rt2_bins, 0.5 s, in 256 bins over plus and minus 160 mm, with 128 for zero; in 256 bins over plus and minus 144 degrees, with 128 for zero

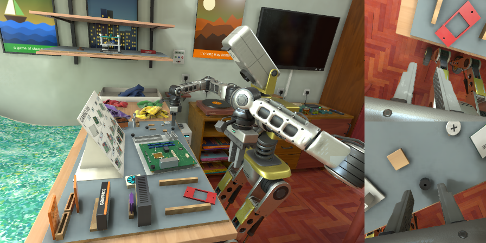R 348 -386 62, 0 0 -100, -26 -97 0, 36. L 289 299 207, 1 0 -100, 6 -100 0, 26. Base. Camera 614 822 558, -24 -90 -36, -97 23 8

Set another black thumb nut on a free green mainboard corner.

0 128 128 109 128 128 128 172 127 128 128 128 128 128 196 128 128 128
